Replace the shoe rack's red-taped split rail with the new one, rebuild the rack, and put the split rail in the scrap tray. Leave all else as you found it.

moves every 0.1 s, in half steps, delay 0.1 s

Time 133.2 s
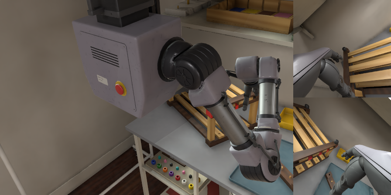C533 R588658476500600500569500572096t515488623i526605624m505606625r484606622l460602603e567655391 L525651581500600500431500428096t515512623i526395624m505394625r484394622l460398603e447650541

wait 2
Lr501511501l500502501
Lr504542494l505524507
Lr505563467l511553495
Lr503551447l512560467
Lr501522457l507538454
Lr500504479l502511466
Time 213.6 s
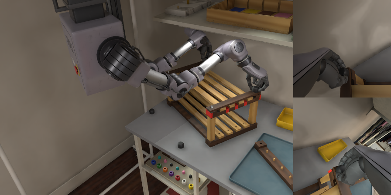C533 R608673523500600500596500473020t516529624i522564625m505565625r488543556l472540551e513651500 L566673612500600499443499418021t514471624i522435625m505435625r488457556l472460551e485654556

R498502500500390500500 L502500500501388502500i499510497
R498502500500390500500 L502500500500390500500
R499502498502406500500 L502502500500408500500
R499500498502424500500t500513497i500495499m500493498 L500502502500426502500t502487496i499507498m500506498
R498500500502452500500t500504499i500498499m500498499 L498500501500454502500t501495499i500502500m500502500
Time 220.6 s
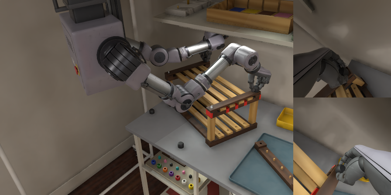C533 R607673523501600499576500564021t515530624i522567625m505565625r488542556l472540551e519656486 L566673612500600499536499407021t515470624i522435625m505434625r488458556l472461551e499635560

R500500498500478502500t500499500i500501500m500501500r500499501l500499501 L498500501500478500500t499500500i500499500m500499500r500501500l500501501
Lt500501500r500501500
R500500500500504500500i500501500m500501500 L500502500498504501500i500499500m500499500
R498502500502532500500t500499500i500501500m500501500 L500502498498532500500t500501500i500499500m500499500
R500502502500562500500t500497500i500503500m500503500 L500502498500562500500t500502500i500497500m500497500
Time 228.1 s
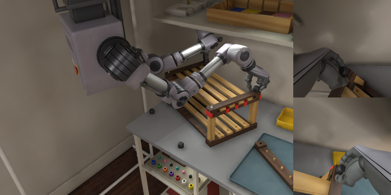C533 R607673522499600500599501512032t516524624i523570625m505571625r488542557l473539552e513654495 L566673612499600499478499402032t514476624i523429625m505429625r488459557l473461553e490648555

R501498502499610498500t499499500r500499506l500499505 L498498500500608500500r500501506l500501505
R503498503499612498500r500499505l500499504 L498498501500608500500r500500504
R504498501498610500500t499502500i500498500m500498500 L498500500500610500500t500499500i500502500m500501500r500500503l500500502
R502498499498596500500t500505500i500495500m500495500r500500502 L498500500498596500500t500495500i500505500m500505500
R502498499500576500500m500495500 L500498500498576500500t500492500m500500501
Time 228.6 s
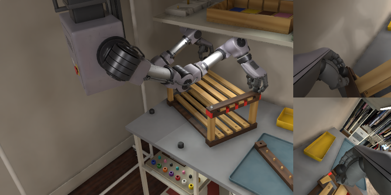C533 R608673523500600500563500422032t515523624i523570625m505571625r489540565l473537559e521639504 L565673612499600501406500465033t515477624i523429625m505429625r489460565l473462559e481657565

R500500498500544500500t500504500i500498500m500499500 L498498500498546500500t500496500i500505500m500499500
R499500498500518500500t500501500i500501500 L498500500498520500500t500496500i500505500
R498500500500506500500t501506498i500496499m500496498r500500499 Lt500501500i500501500m500501500
R500500500500496500500t501513496i499492498m500492497r500500497l500500498 L500502502498496501500t500495499i500503499m500505499r500500499
R500500502500468500500t501512497 L500502502498468501500t501491497i500505498m500506498r500500497l500500497
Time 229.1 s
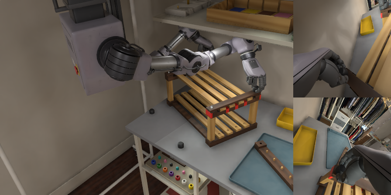C533 R608673523501600500530500404025t515528624i522568625m505568625r489540566l473537559e529624506 L565672612500600500400500503024t515471624i522434626m505430625r489460566l473462559e480656574

R500500502500438500500r500500497l500500497 L500500500500438500500t501490497m500505498
R498500500500412500500i499492498r500500497 L501500496500412500500t501489497i500505499m500505499r500500497
R498500500500398500500t501513496m500494498l500500498 L502500499502396500500t502488497i500506498m500507498r500500497l500500498
R496500499498390500500t501515496i499491498m500493498r500500497l500500498 L502500500501390502500t502487496i499507498m500508498l500500498
R496500499498390500500t501517495i499490497l500500498 L502500500501390502500t502485496i499508498m500509497r500500497l500500498
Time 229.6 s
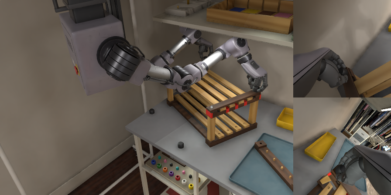C533 R608673523500600501578500438022t515529624i522566625m505566625r489540561l473537556e517644503 L565673612500600499416500446021t514469624i522435625m505432625r489460562l473462556e482656561

R496500499500390500500r500501497l500501498 L502500500502388500500t502484495r500499497l500499498
R498500500500390500500l500501498 L502500500502390500500l500499498
R499500498500388500500t502516495r500501498l500501498 L502500500501388502500r500499498l500499498
R499500498500392500500 L502500500500392502500
R499500498500406500500 L500500500500406500500r500499498l500499498
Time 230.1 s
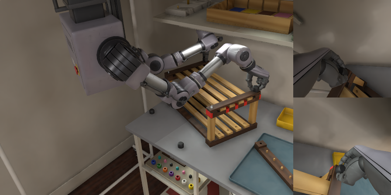C533 R607672523500600500594500534021t515529624i522566625m505565625r488541557l473538552e514656492 L566672612500600499501499400020t515469624i522435625m505432625r488459558l473461553e494644557

R498500500500424502500t501512497i499493498m500494498r500501499l500501499 L498500501500424500500t502489497i499506498m500507498r500499499l500499499
R498500500500454502500t500504499i500497499m500498499r500501500l500501500 L498500501500454502500t501496499i500502499m500502499r500500501l500500501
R500500500501480502500t500499500i500501500m500501500r500500501l500500501 L498500501500480502500t499500500i500499500m500499500r500501501l500501501
Rr500499501l500499501 Lt500501500
R500500498500504500500i500501500m500501500 L498500500500504500500i500499500m500499500
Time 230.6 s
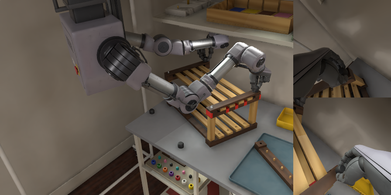C533 R607672523501600500561500579024t515528624i522567625m505566625r488542557l472539552e523654483 L566672613500600500555500417022t515470624i522435625m505432625r488459558l472461552e504626563

R498502500500532500500t500499500i500501500m500501500 L500502498500532500500i500499500m500499500
R500502502500562500500t500497500i500503500m500503500 L500502498500562500500t500502500i500497500m500497500
R500502502500588500500t500497500 L497502497500588500500t499503500i500497500m500497500
R500500502500604500500 L498500500500604500500i500497500
R500500502500608500500m500501500r500499504l500500503 L498500500500608498500t500503500r500500502l500500502
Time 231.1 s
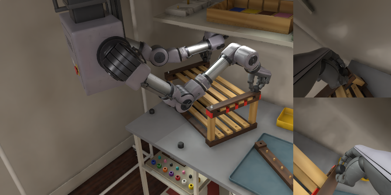C533 R607673523500600500587500549030t515525624i523570625m505569625r488541557l473538552e516656489 L566672612499600499518499402028t515473624i522431625m505429625r488459558l473461552e496640558

R501498502500610500500t500499500m500501500r500499506l500499505 L498500500500608498500m500501500r500501505l500501504
R503498503498614500500 L496500499500612500500t501502500r500501506l500501505
R503498503498610500500r500500504l500500503 L498498500500608500500t500502500r500501505l500501504
R504498501499612498500r500500503l500500502 L500498500500610498500r500500504l500500503
R504498501499608498500t500501500i500498500m500498500l500500502 L500498500500608498500t500499500i500501500m500501500l500500502
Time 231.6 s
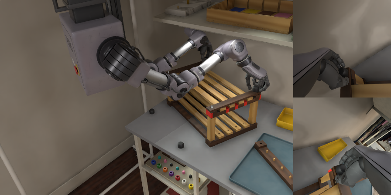C533 R607673523499600501588501453032t515524624i523571625m505571625r489540563l473537557e515647501 L565673612499600500426499432032t515476624i523429625m505429625r489460563l473462557e484655558

R502498500498594500500t500505500i500495500m500495500 L498500501498596500500t500495500i500505500m500505500
R502496499498576500500t500508500r500500501 L500498502498576500500t500491500i499508500m500508500
R500498498500544500500t500504500i500495500m500498500 L500500500498544500500t500496500i500505500m500505500
Rt500499500i500495500m500501500 Lt500501500i500501500m500501500
R499502498t501505498i500497499m500496498r500500499 Lt500493498i500502499m500503498r500500499
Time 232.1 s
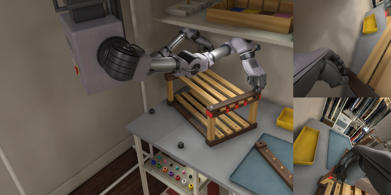C533 R608672523501600500533500406024t514528624i522566626m505568626r489540566l473537559e529626506 L565672612500600501400500500024t515473625i522435626m505434626r489460566l473462559e480656573

Rt502513496i500495498m500493497r500500497l500500498 L498500500t501486496i500505498m500506497r500500497l500500497
R500502500500496500500t502509498i500498499m500495499 L498500500500494502500t502481495i499508498m500509497
R500500502500472500500t501509498i500496499r500500497l500500497 L500500500500472500500t502483495m500509497r500500497
R498500501500444500500t501511498i500495499m500495499r500500497 L502500500500444500500i499508498m500510497r500500497l500500498
R494502499500418500500m500494498l500500498 L500500500500418500500m500510496l500500498
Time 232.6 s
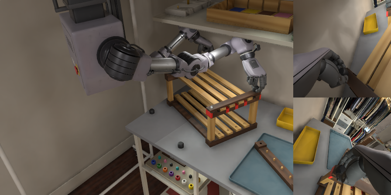C533 R608672523500600500540500408022t515529624i522565625m505567625r489540563l473537557e527630506 L565672612500600500400500492021t515471624i522435625m505433625r489460563l473462556e480656571

R494500499500398500500t500513496i499493498m500493497r500500497l500500498 L502500499500398502500r500500497l500500498
R494502499498392500500t500514496i499492498m500492497l500500498 L502500499500390502500r500499497l500499498
R496502499498388500500t500516495m500491497r500501497l500501498 L502500499502388500500
R498500500500390500500r500501497l500501498 L502500500502390500500r500499498l500499498
R498500500500390500500l500501498 L502500500501390502500
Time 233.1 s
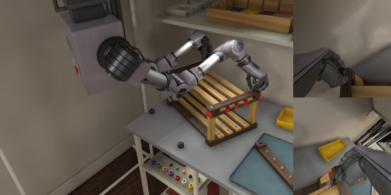C533 R607672523500600500597500474021t516530624i522565625m505566625r489540559l473538554e513651500 L566672612500600499444499417021t515471624i522436625m505434625r488459558l473461553e486654556

R498500500500390500500r500501498l500501498 L502500500501388502500
R498500500502390500500 L502500500502392500500r500499499l500499499
R498500500502406500500 L500500502500408500500
R500500498501424502500t500512497i500494499m500493498r500501500l500501500 L500500502500424500500t501488497i500506499m500507498
R500500500501454502500t500504499i500498499m500498499r500500501l500501500 L497500503500454502500t500496499i500502499m500503499
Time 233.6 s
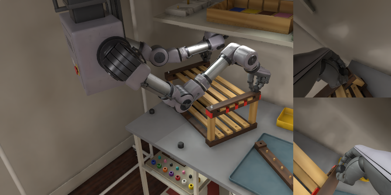C533 R607672522501600499577500564021t515530624i522565625m505566625r488542556l472539551e518656486 L566672612500600500536500407021t515471624i522436625m505434625r488458557l472460552e499635560

R500500500501480502500t500499500i500501500m500501500l500499500 L498500501500480502500t500501500i500499500m500499500r500501501l500501501
Rr500499500l500499500
R500500500500504500500t500499500i500501500m500501500 L500500498500504500500i500499500m500499500
R500500500500530500500i500501500 L500502498498532500500t501500500i500499500m500499500
R500502502500562500500t500497500i500503500m500503500 L500502498498562500500t500503500i500497500m500497500
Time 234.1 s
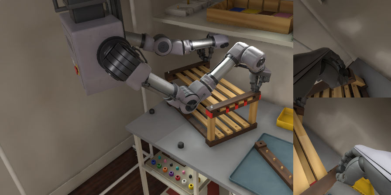C533 R607672522501600500562500579024t515528624i522566625m505568625r488542556l473539551e522655483 L566672613499600500554500416025t515473624i522434625m505432625r488459557l473461552e503626563

R500502502502588500500t500497500i500503500 L499502498500588500500i500497500m500497500
R500502502500604500500 L498500500502604499500i500497500m500498500
R501500502500610500500i500502500r500500502l500500501 L496500499502610499500t500502500r500501504l500501503
R501500504498612500500t500499500r500499505l500499504 L496498499500610500500r500501506l500501505
R503498503498612500500t500498500r500499506l500499505 L498498500500610500500i500499500r500501506l500501505
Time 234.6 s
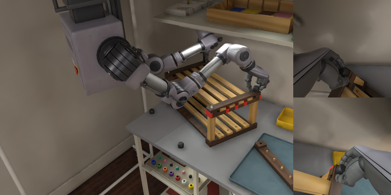C533 R607673522499600501599501512031t515525624i523570625m505571625r488541556l473539552e513655495 L566673612500600499478499402031t515476624i523430625m505429625r488459558l473461553e490649555

R503498503499612498500r500499506l500499505 L500498502500610498500t500501500r500500505l500500504
R502498500499610498500r500500504l500500504 L498500500500610498500
R501500502500606500500t500501500i500498500m500498500r500500504l500500503 L498498500500606500500t500499500i500501500m500502500r500500502l500500502
R504498501500594500500t500505500i500495500m500494500 L500498500500594500500t500495500i500505500m500505500
R502498499498574500500t500508500i500499500 L500498500498574500500t500492500i499508500m500505500
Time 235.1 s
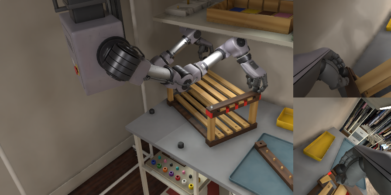C533 R607673523500600501562501422033t515523624i523571625m505571625r489540565l473538559e521639504 L565673612499600501406500467032t515477624i523430625m505429625r489460566l473462559e481657565

R499498496498546500500t500504500i500501500m500494500 L498500500498546501500t500496500i500505500m500505500
R499500498500520500500t500499500i500499500m500499499 L498500501498520501500t500501500i500501500m500501500
Rt501505499i500495499m500496498r500500499 Lt500494498i500503499m500504498r500500499l500500499
R500500500500496500500t501513496i499491498m500493497r500500497l500500497 L500500500498496500500t501486496i500506498m500507497r500500497l500500497
R500500502500468500500t502518495i499491498m500491497 L500500500498470500500t501487497
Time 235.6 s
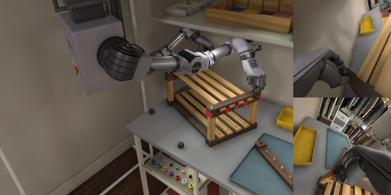C533 R608672522501600500530500404025t515527624i522567625m505566625r489540566l473538559e529625506 L565672612500600501400500503025t515473624i522434626m505433626r489460566l473462560e480655574

R500500502500438500500t501511497i500494499m500494498r500500497 L502500500500438500500i499507498r500500497
R498500500500412500500t501511497r500500497l500500498 L502500499500412500500t501487497m500507498r500500497l500500498
R498500500500398500500t500513496i499493498m500493498l500500498 L502500499500398500500t502485496i499508498m500508497l500500498
R496500501498392500500t500515496i499492498r500500497l500500498 L502500500501392502500t502483495m500509497r500500497l500500498
R496500499498390500500t501517495i499491497m500491497l500501498 L502500499501388502500t503483495i499509498r500499497l500500498
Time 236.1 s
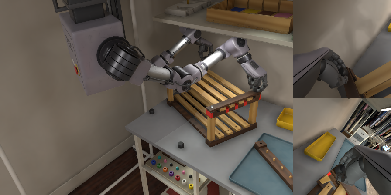C533 R608672523500600500578500438022t516529624i522567625m505565625r489540561l473538555e517644503 L566672612500600499415500447022t514472624i522435625m505434625r489460561l473462556e482656562

R498500500500390500500r500501497l500501498 L502500499502388500500l500499498
R498500500500390500500r500501497l500501498 L502500500502388500500r500499498l500499498
R499500498500388500500i499491498l500501498 L502500500501388502500
R498500500500392500500 L501500502501392502500r500499498l500499498
R499500498500404502500r500501499l500501499 L500500502500404500500
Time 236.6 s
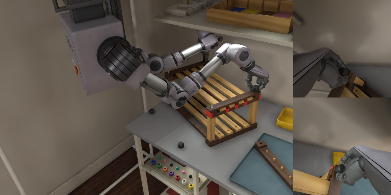C533 R607672523501600500594499533022t515529624i522566625m505565625r488541557l473539552e514656492 L566672612500600499500499400022t514472624i522435625m505434625r488459558l473461553e494644557

R498500500500424502500t501512497i500493499m500494498 L498500501500424500500t502487497i499506498m500507498
R498500500501456502500t500504499i500498499m500498499 L498500501500456502500t501496499i500502499m500502499r500500501l500500501
R498500500501480502500t500499500i500501500m500501500r500499501l500499501 L498500500500480502500t500501500i500499500m500499500r500501501l500501501
L498500500500494500500
R500502500500504500500t500499500i500501500m500501500 L500500500500504500500i500499500m500499500
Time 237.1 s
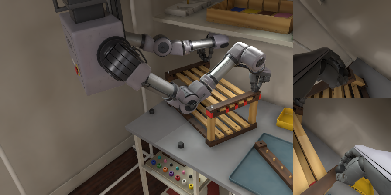C533 R607672522501600500561500579024t515528624i522567625m505566625r488542556l472540551e522655483 L566672613499600500555500416024t515473624i522434625m505433625r488458557l473461552e503626563

R500502500500530500500 L502502500500532500500t500501500i500499500m500499500
R500500500500562500500t500497500i500503500m500503500 L500502498500562500500t500503500i500497500m500497500
R498502501500588500500 L497502497500588500500t500504500i500497500m500497500
R500502502500604500500i500501500 L499500498500602500500t500502500
R501500502500610500500 L496500499500608500500i500498500r500500502l500500502
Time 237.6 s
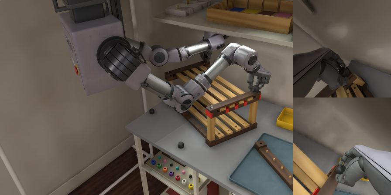C533 R607672522500600500587500550030t515525624i523570625m505570626r488541557l473539552e516656489 L566672612500600499518499402030t514476624i522431626m505430625r488459557l473461552e497640558

R501498502498610500500 L496500499500610498500r500501505l500501504
R503498503498610500500i500501500r500499504l500499503 L498498500500608498500r500501506l500501505
R503498503499610498500t500499500r500499506l500499505 L498498501500608498500t500501500r500501506l500501504
R504498501499612498500 L500498500500612500500l500500503
R501498502500610500500t500501500i500498500m500498500r500500506l500499505 L498498500500610500500t501499500i500502500m500502500r500500503l500500502
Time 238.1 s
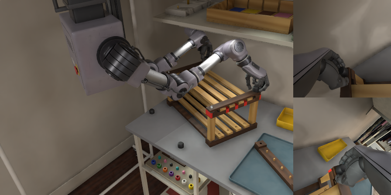C533 R607672523500600500588501453031t515524624i523571625m505570626r489540561l473538555e515648502 L566672612500600500427499432033t514476624i523429626m505429626r489460563l473463557e484655558

R502498499500594500500t500504500i500495500m500494500r500500504 L500498500500594500500t501495500i499506500m500506500
R503498497498572500500l500500502 L500498502498572500500t500491500
R500500498498544500500t500504500i500495500m500500499 L498500500498544500500t500496501i499506500m500506500
R500498500t500499501i499494500 Lt500500501i499505499m500500499
Rt501502500i500498500m500496499 L498502500498502501500t500495498i500504499m500504498r500500499
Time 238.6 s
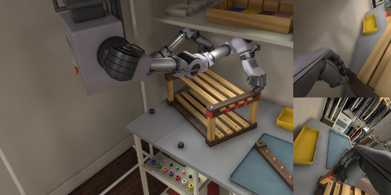C533 R608672523501600500533499405025t515527624i522567626m505567626r489540566l473538560e528627506 L565672612500600501400500500023t515472625i522434626m505433626r489460566l473463559e480656573

Rt501509498i500495499m500492499r500500498l500500498 Lt501487496i500506498m500507497r500500497l500500498
Rt501512497i500496498r500500497 Lt501487496
R500502500500496500500t501510497l500500497 L500500500500494500500t501487496i500506498m500507498r500500497l500500497
R500502502500472500500t501512497i500495498m500495498r500500497 L500500500500472500500r500500497
R500500502500442500500i500494498r500500497l500500498 L500500500500444500500r500500497l500500498
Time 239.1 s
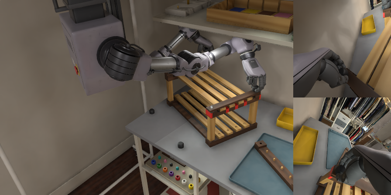C533 R608672523500600500533499406022t515527624i522565625m505564625r489540564l473538557e528627506 L565672612500600500400500500021t515471624i522436625m505434625r489460563l473463557e480656573

R496500501500416500500t501512497m500494498l500500498 L500500498500416500500t501486497m500508498r500500497l500500498
R496500501500398500500t501514496i499493498m500494498r500500497l500500498 L502500499500398502500t502485496i499507498m500509497r500499497l500500498
R496500499500392500500t501516495i499492498m500493497l500500498 L502500499500390502500t502483495i499508498m500510497l500499498
R496500499500390500500t501517495i499491498m500492497r500501497l500501498 L502500500501388502500t503482494m500510496r500499498l500499498
R496500499500388500500l500501498 L502500500502388500500r500499498l500499498
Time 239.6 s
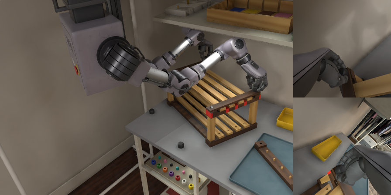C533 R607672523500600500589500454022t515528624i522566625m505564625r489540559l473538554e515648502 L566672612500600499427499431021t515471624i522436625m505434625r488459558l473462554e484655559

R498500500500392500500r500501498l500501498 L502500500502392500500l500499498
R498500500500390500500r500501498 L502500500501390502500
R498500500500390500500 L502500500500390502500r500499499l500499499
R498500500500404500500t500516495r500501499l500501499 L500500502500404502500
R499500498501424502500t500512497i499493498m500494498 L498500501500424500500t501487496i499507498m500508497
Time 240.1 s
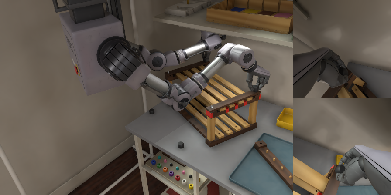C533 R607672523501600499586500551021t515529624i522566625m505564625r488542556l473539552e516656489 L566672612500600500520500402020t515470624i522436625m505434625r488458556l472461551e497640558

R498500500501454502500t500504499i500498499m500498499 L498500501500454500500t500496499i500502499m500503499
R500500500501478502500t501500500i500501500m500500499r500499501l500499501 L498500500500480500500t500501500i500499500m500499500r500501501
Rt501499500m500501500
R500500498500504502500i500501500 L500500498500504500500i500499500m500499500
R500502500500532502500t500499500i500501500m500501500 L500502498498532500500t500500499i500499500m500499500
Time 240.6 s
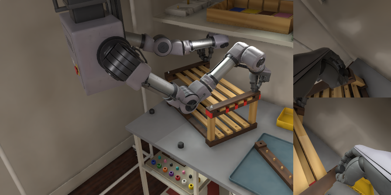C533 R607672523501600500560499580024t515527624i522567626m505565625r488541556l473539552e522655482 L566672613500600500555500417024t515473624i522435625m505433625r488458557l472460551e503626563

R500502502500562500500t500497500i500503500m500503500 L500502498498562500500t500502500i500497500m500497500
R498502501500588500500t500496500i500504500m500504500 L497502497500586500500t500505500i500495500m500495500
R500500502500604500500t500497500i500503500m500502500 L498500500502602500500m500497500
R501500502500610500500t500499500m500502500r500500502l500500501 L496500499502610500500m500499500r500500501l500501501
R501500502500610500500r500499505l500499504 L498500500500608500500t500501500r500501504l500501504
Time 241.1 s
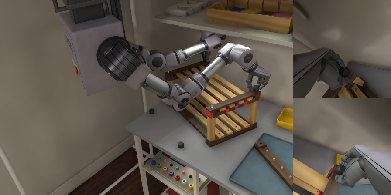C533 R607672522500600500595500531032t515523624i523571626m505569625r488541557l473539552e514655492 L566672612500600499498499400032t515476624i523430625m505428625r488458557l472460551e493645556

R501498502499610498500r500499506l500499505 L498498500500610498500r500501505l501502505
R503498505499612498500m500501500r500499506l500499505 L498498501500612498500r500501506l500502505
R503500503498612500500r500500504l500500504 L498500501500612500500r500501505l500501504
R504498501498610500500t500501500i500498500m500498500r500500503 L500498500500608500500t500499500i500501500m500502500r500500504l500500504
R502498499498594500500t500505500i499494500m500495500 L500498500498592500500t500496500i500505500m500506500
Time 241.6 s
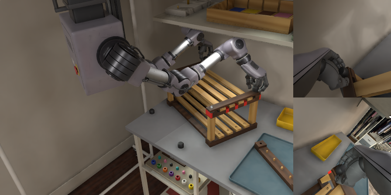C533 R607673523500600501577501436033t515523624i523571626m505571625r489540564l473537558e518644503 L565672612499600500414499449033t515477624i523429625m505429625r489460564l473463557e482656562

R500498498500576500500t500508500 L498500500498576500500t500492500i499508500r500500501
R500498498500544500500t500504500i499494500m500495500 L498500501498546500500t500491500i500505500m500505500
R500498498500520500500t500503500m500500499 L498500500498520500500t500497501i500500499m500500499
Rt501505499i500496499m500497499 Lt500496499i500503499m500504498l500500499
R500502500500496500500t501513497i500494498m500494498r500500497l500500498 L500500500498496501500t501490497i499507498m500508497r500500497l500500497
